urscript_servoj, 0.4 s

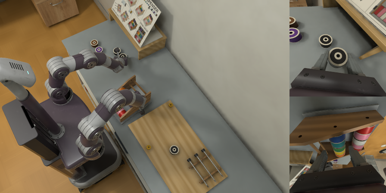R joints -9 17 29 107 -116 -37 32, 407 -14 142, 5 55 -83, -98 -15 -15, 69. L joints 0 20 73 57 -99 37 -37, 551 318 63, 49 59 -64, 79 -61 5, 55. Torso joints 643. Base. Camera 86 -603 1548, 26 35 -90, 83 -55 2
servoj([-0.1533, 0.2880, 0.5111, 1.8654, -2.0285, -0.6388, 0.5559]) # right
rq_move(68) # right
servoj([-0.0085, 0.3551, 1.2654, 0.9873, -1.7321, 0.6487, -0.6489]) # left
rq_move(106) # left
set_torso([0.643])
set_base([0.000, 0.000, 0.0000])

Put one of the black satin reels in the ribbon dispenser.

servoj([0.0328, -0.0057, 0.6414, 1.9597, -2.0286, -0.3741, 0.1352]) # right
servoj([-0.0897, 0.3076, 0.8080, 1.3082, -0.8816, 0.5442, -1.1229]) # left
rq_move(130) # left
set_torso([0.639])
set_base([0.000, 0.000, 0.0001])
